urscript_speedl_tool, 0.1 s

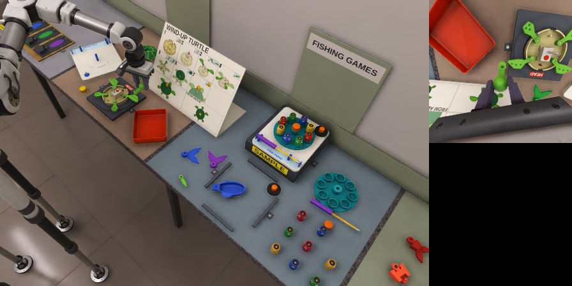R -281 925 959, 0 100 1, -92 0 39, 29. Base. Camera 1036, 1 81 59, 100 -1 0

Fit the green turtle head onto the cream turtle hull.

speedl(in_tool([0.000, 0.000, 0.000, 0.00, 0.00, 0.00]), a=5)
rq_move(208)
set_base([-0.009, 0.129, 0.00])
